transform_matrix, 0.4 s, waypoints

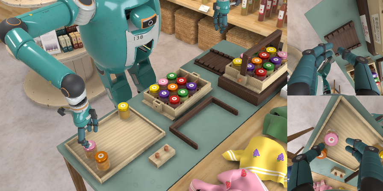R 405 -506 904, -2 3 -100, -63 77 4, 54, tips 0 -36 145, 12 35 146, -12 35 147. L 340 296 961, -1 0 -100, 87 -50 -1, 12, tips 0 15 146, 12 -14 147, -12 -14 146. Base. Camera 1131 -807 1711, -60 46 -65, 66 74 -8
right matrix: -0.775 -0.631 -0.020 0.405 -0.632 0.775 0.031 -0.506 -0.004 0.037 -0.999 0.904; gripper: 0.054; thumb: 0.000 -0.036 0.145; index: 0.012 0.035 0.146; middle: -0.012 0.035 0.147
left matrix: 0.500 0.866 -0.011 0.340 0.866 -0.500 0.000 0.296 -0.006 -0.010 -1.000 0.961; gripper: 0.012; thumb: 0.000 0.015 0.146; index: 0.012 -0.014 0.147; middle: -0.012 -0.014 0.146
base: 0.000 0.000 0.000

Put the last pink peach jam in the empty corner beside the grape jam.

right matrix: -0.781 -0.624 -0.016 0.408 -0.624 0.781 0.027 -0.519 -0.004 0.031 -1.000 0.902; thumb: 0.000 -0.037 0.145
left matrix: 0.499 0.866 -0.010 0.340 0.866 -0.499 0.000 0.296 -0.005 -0.009 -1.000 0.961; index: 0.012 -0.013 0.147; middle: -0.012 -0.013 0.146
